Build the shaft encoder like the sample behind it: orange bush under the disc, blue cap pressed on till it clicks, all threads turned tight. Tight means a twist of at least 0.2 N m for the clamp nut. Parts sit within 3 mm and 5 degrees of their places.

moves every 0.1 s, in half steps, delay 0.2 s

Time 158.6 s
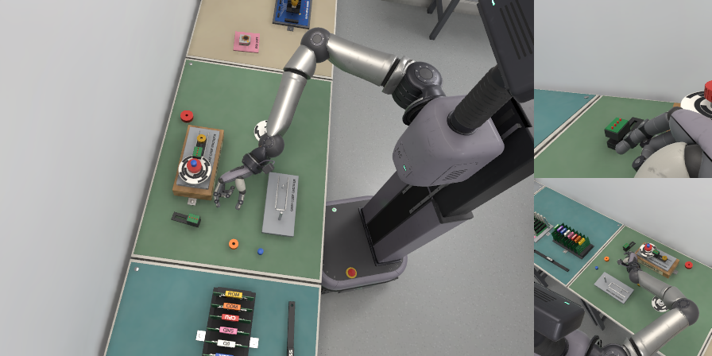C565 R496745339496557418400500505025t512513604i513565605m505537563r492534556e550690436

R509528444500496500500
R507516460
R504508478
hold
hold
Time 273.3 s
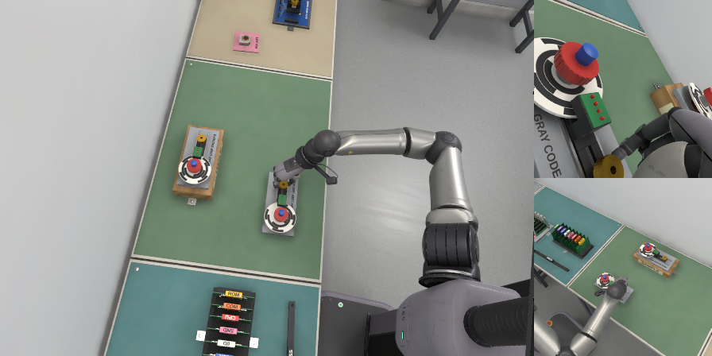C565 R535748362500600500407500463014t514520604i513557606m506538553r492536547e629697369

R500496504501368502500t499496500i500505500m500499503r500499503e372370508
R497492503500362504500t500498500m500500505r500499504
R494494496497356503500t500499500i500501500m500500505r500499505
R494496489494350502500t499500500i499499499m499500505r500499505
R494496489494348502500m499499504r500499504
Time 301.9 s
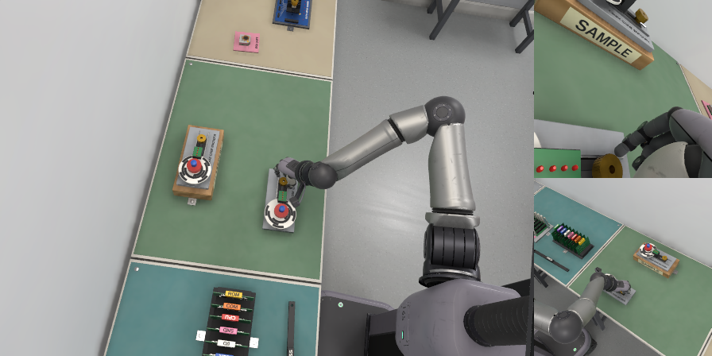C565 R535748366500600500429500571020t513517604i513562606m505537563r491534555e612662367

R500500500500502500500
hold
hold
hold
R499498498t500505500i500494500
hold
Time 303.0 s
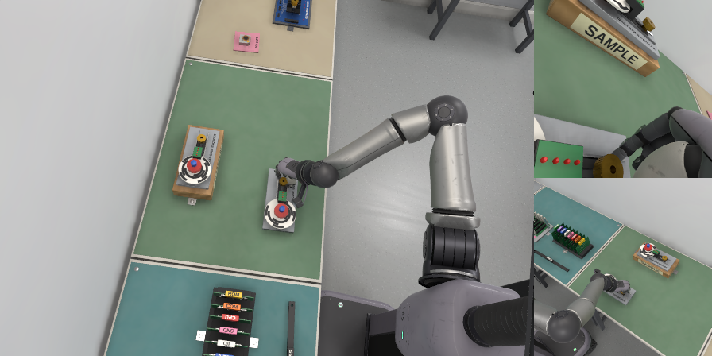C565 R535748366500600500429500570013t512520605i512555606m506537563r491534555e612662367

R499498498500510500500t504532487i506471485
R499498498500514500500m500500497r500500498
R499498498500516500500m500500497r500500498
R499498498500516500500r500500498
R499498498500516500500m500500497r500500498
R499498498500516500500
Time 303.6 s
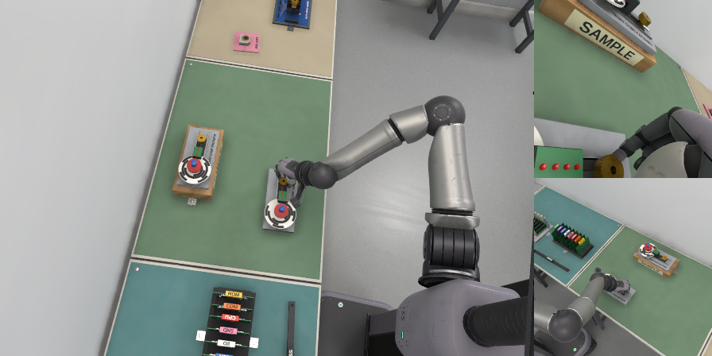C565 R535749366500600500434500575011t511522604i513553605m506537558r491534552e610662367

R499498498500516500500t506530487m500500498r500500498
R501498497500516500500m500500498r500501498
R501498497500514500500
R499498498500514500500t508530487m500500498r500501498e492506501
R499498498502514499500
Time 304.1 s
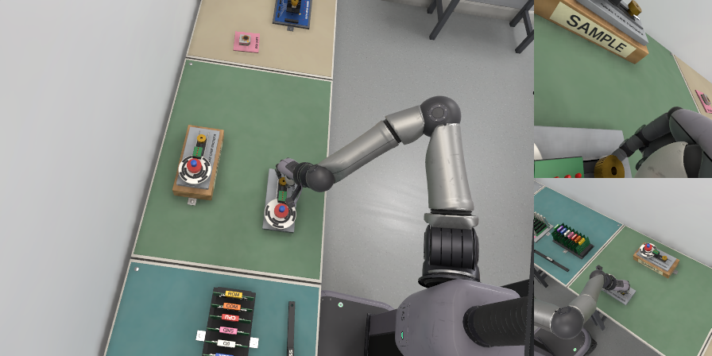C565 R535749366500600500442500582010t510522604i513553605m506537555r491534549e608663367

R501498497500514500500
R501498497500514500500
R501498497500514500500t510530487m500501499r500501499
R502498499500512500500
hold
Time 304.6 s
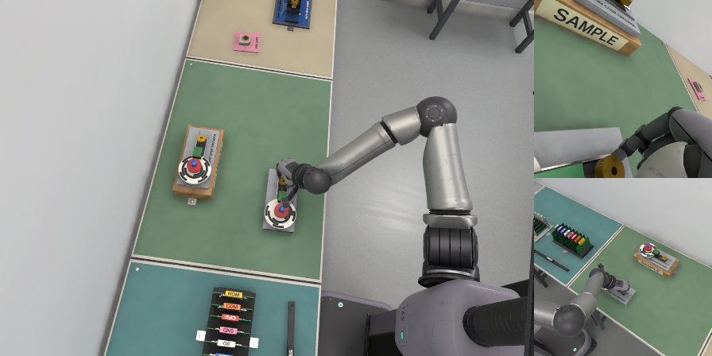C565 R535749366500600500450500586010t509523604i513553605m506537553r491535548e606663367

hold
hold
R499498498t511530487i505472487
hold
hold
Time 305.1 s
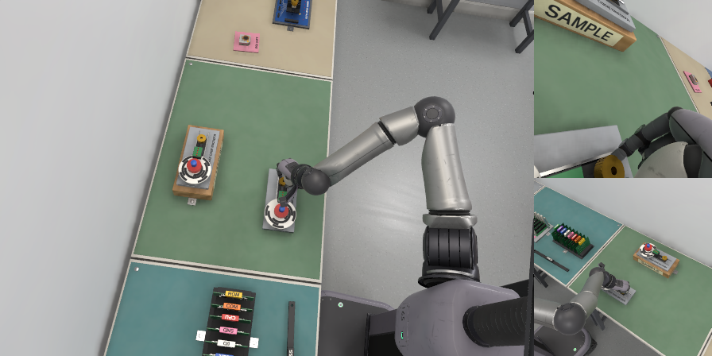C565 R535749366500600500453500588011t510522604i513553605m506538552r491536547e605663367

R499498498500506500500
R499498498500508500500
R499498498502512499500
R499498498502512499500
R499498498500512500500
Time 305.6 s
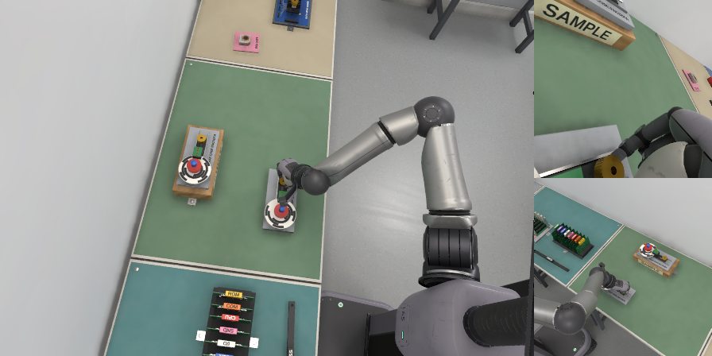C565 R535749366500600500455500589011t510522604i513553605m506538552r491536547e604663367

R499498498500512500500t511531487
hold
hold
hold
hold
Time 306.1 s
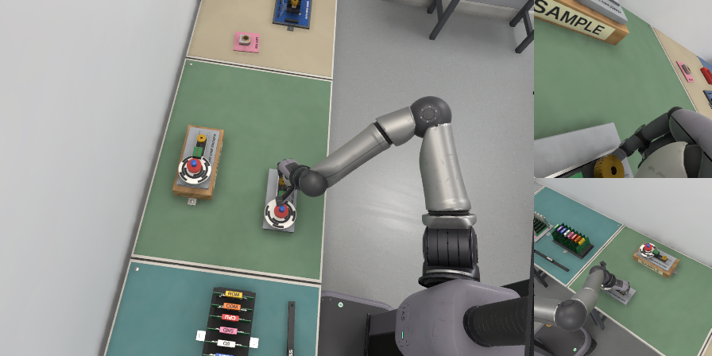C565 R535749366500600500461500592011t510522604i513553605m506538552r491536547e603662366

R499498498500504500500t512531486i505473487
R499498498500508500500
R499498498500510500500
R499498498500512500500
hold
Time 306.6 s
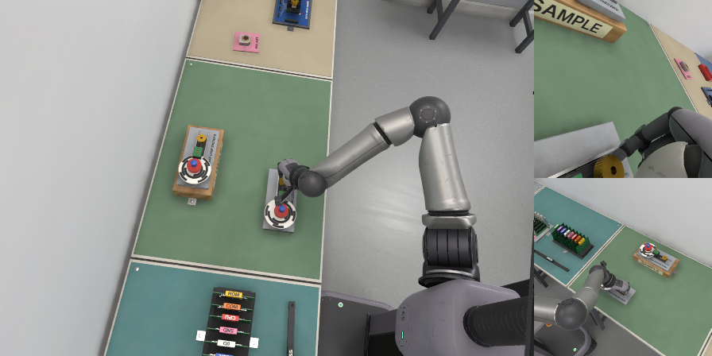C565 R535749366500600500464500593011t511522604i513554605m506538552r491536547e602662366

hold
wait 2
Rt507517495i502485495
Rt500501500i500499500
Rt500499500i500501500
Rt501498500i500503500
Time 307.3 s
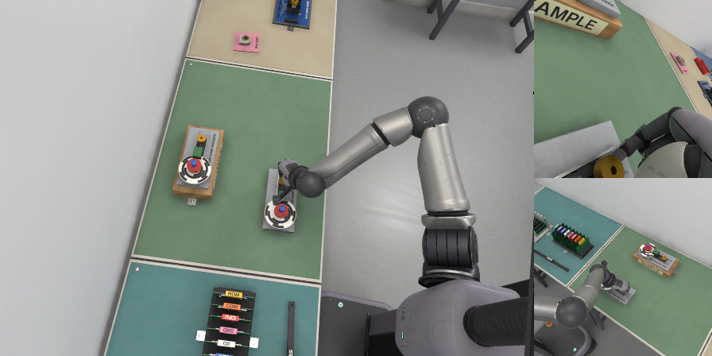C565 R535749366500600500467500594012t511521604i513554605m506538552r491536547e601662366

Rt501497500i500503500
Rt502495500i500506500m500499502r500499502
Rt502496500m500499505r500498505
Rt501499500r500498506
Rm500500505
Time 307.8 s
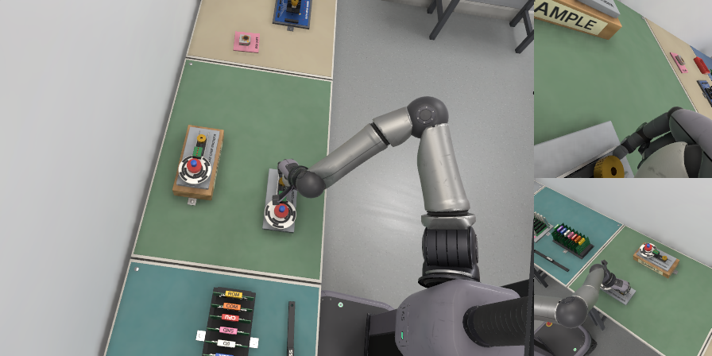C565 R535748366500600500468500595020t512516604i513561606m506537554r491535549e601662366

Rm499500505r500500504
Rm499500504
Rm500500503
hold
Rm500500501
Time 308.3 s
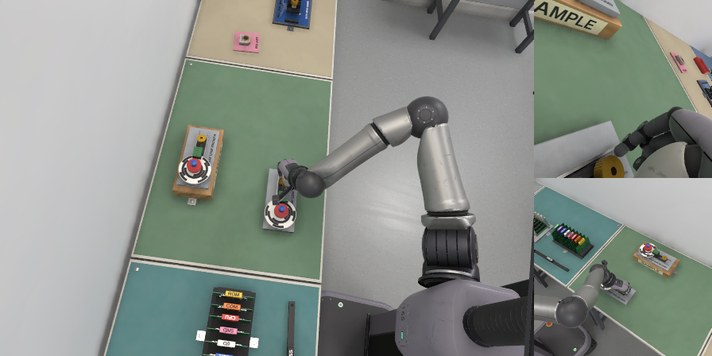C565 R535748366500600500468500595021t512516604i513562606m505537562r491534555e601662366

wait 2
Rt500499500i499501500
hold
R499490498i500501500
R499474498
R502456495499500503500
R508438493498500507500e550496507
R512436491497500510500
R514450491497500510500
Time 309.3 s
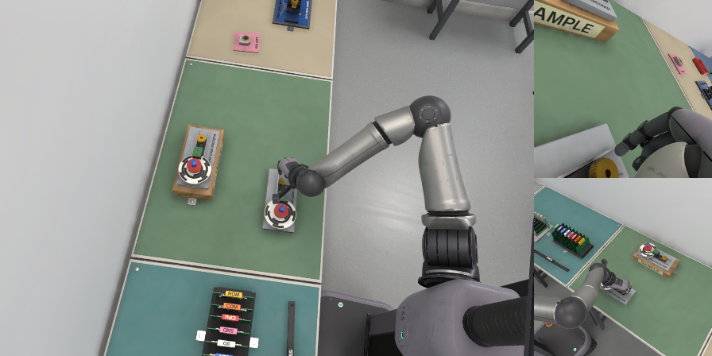C565 R535744365500600500468500595022t512516604i513563606m505537562r491534555e604660366

R512468491498500507500
R509478490498500507500
R507482491
R510482492498500505500
R507484491498500507500e514482492
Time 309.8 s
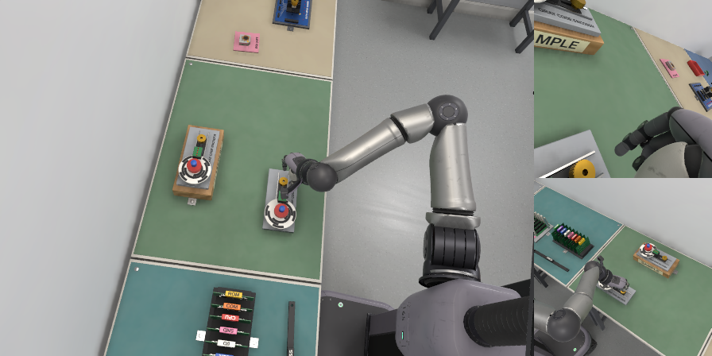C565 R537736364494600498468500595022t512516604i513563606m505537562r491534555e613661367

R504486488498496507500e484412457
R505488490498496507500e444342404
R512482491498500507500e422314356
R524466484494504513500e441332339
R533450479493504520500e451354311
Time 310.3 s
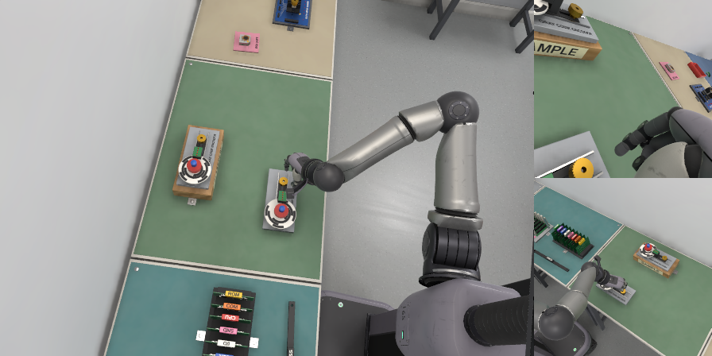C565 R538734363489599497466499594022t512516604i513563606m505537562r491534555e608642356

R538444475492502524500e458384300
R539446474491500523500e457416302
R535454474491500516500e464448332
R532466477493502509500e471472368
R524478484e482486413
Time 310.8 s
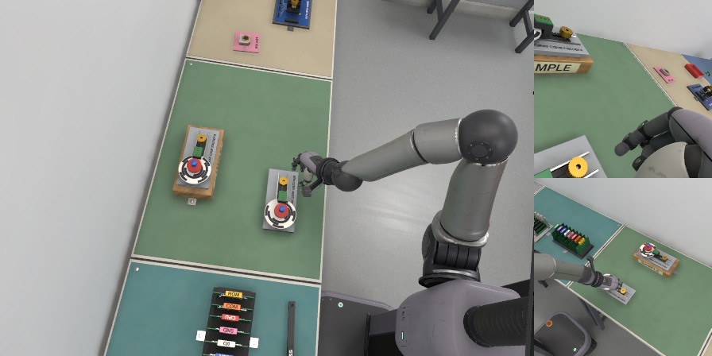C565 R543724359474596493467498594022t512516604i513563606m505537562r491534555e599620320

Re488494451
hold
hold
hold
hold
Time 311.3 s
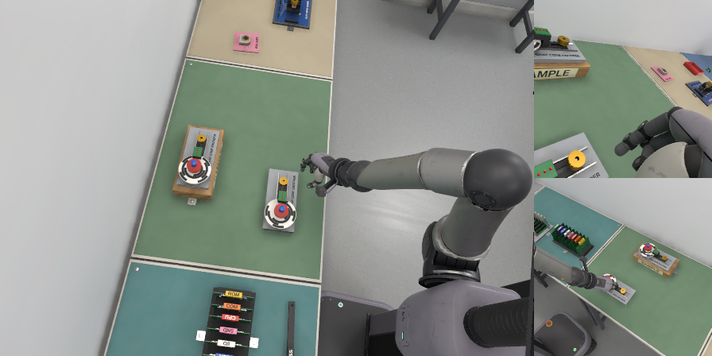C565 R547721356472596491468500595022t512516604i513563606m505537562r491534555e597618309

hold
hold
hold
hold
hold
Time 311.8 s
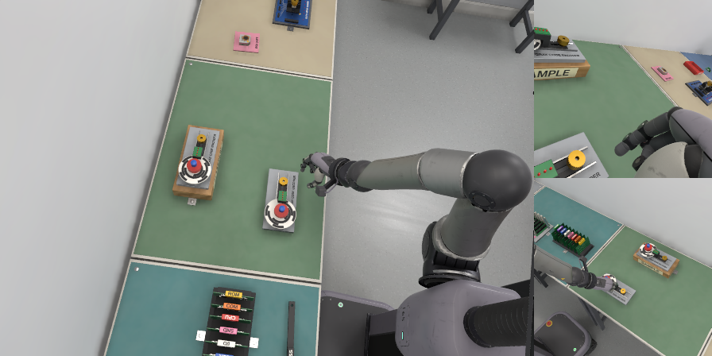C565 R546721356472596491468500595022t512516604i513563606m505537562r491534555e597618309

hold
hold
hold
hold
hold
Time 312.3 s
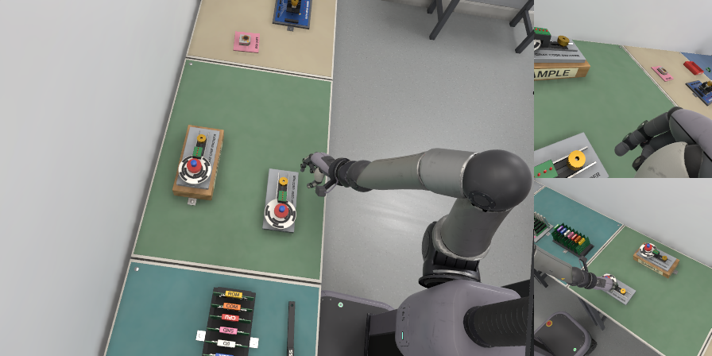C565 R546721356472596491468500595022t512516604i513563606m505537562r491534555e597618309

done
